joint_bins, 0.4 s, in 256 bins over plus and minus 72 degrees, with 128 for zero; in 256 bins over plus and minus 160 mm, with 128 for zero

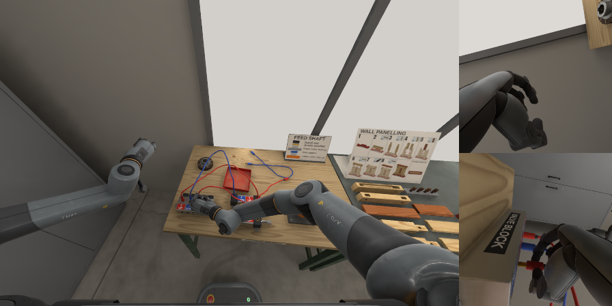R joints 58 13 -118 59 -72 -47 99, 509 152 74, 88 25 -41, -14 95 28, 1, tips 14 33 107, 25 56 110, 6 45 63, -14 43 56. L joints 22 85 -58 114 -32 -50 54, 597 380 320, 62 69 -39, -78 59 -19, 14, tips 18 -25 108, 26 -68 109, 6 -44 75, -13 -40 67. Torso joints 815. Base. Camera 130 0 771, 70 0 -71, 0 -100 0

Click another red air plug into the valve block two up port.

127 127 128 127 128 128 128 1 129 130 127 128 126 127 128 128 128 128 128 128 128 128 128 128 128 128 128 38 128 128 128 128 128 128 128 128 128 128 128 128 128 128 128 128
